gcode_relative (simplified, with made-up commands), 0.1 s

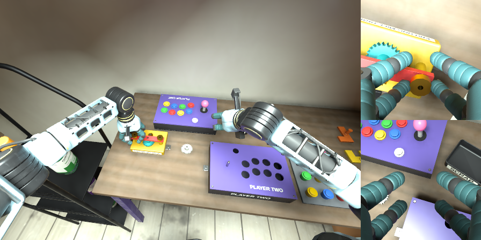R 492 -209 218, 65 4 -75, 6 -100 0, 33, tips 19 -25 131, 19 24 131, -19 24 131, -19 -24 131. L 547 134 82, 0 0 -100, -4 100 0, 18, tips 18 17 131, 19 -17 131, -19 -19 131, -19 19 132. Base. Head -7 50. Camera 130 -10 681, 63 -8 -77, -12 -99 0

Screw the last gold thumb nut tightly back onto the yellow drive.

T1 G91 G1 X0.0 Y0.0 Z0.0 A0.0 B0.0 C0.0 S32.7
T2 G91 G1 X2.3 Y3.6 Z-0.2 A0.1 B0.1 C-12.3 S17.7
T2 M100 (middle) 0.0 1.2 -0.3
